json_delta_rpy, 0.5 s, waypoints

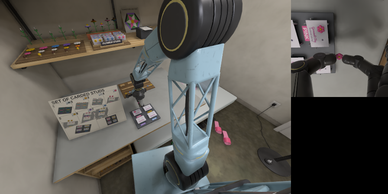R 565 124 846, 7 1 -100, 97 22 7, 12, tips 0 -19 158, 30 113 166, 0 16 160, -30 113 166. Base. Camera 18 186 1496, 67 -15 -72, -22 -98 0

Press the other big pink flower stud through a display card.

{"arm": {"position": {"x": -49.6, "y": 19.6, "z": -14.1}, "rotation": {"roll": 0.1, "pitch": 0.5, "yaw": 0.1}, "grip": 0.06, "thumb": {"thumb_x": 0.0, "thumb_y": 1.4, "thumb_z": -0.7}, "index": {"index_x": 0.0, "index_y": 0.1, "index_z": -0.1}, "middle": {"middle_x": 0.0, "middle_y": -1.6, "middle_z": -0.1}, "ring": {"ring_x": 0.0, "ring_y": 0.6, "ring_z": -0.2}}, "base": {"forward": 0.1, "left": 0.0, "turn_left": 0.0}}
